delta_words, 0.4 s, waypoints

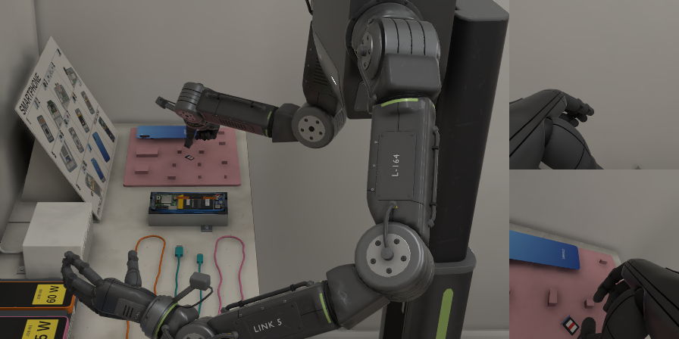R -117 922 1816, -22 96 16, 44 -5 90, 11, tips 14 22 90, 15 56 92, 5 36 62, -9 33 56, -18 33 50. L -204 722 1039, -43 -17 89, 86 22 46, 81, tips 13 10 103, 18 -89 104, 3 -89 105, -11 -90 102, -24 -88 86. Base. Camera 971, 1 48 88, 100 -3 0

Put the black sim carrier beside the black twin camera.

R left 1 down 18 away 1 cw 2 close 1t500500500i500500500m500500500r500500500l500500500 L right 0 B500500500
